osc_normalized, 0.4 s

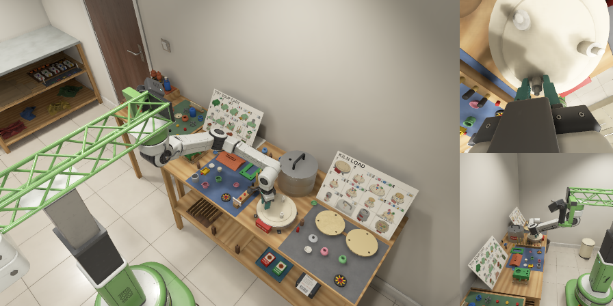R 680 -347 881, 0 0 -100, -49 -87 0, 29. Base. Camera -176 -936 2305, 51 49 -71, 67 -74 -4

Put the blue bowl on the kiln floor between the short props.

[0.001, 0.000, 0.135, 0.000, 0.000, 0.000, 0.39, 0.000, 0.000, 0.000]
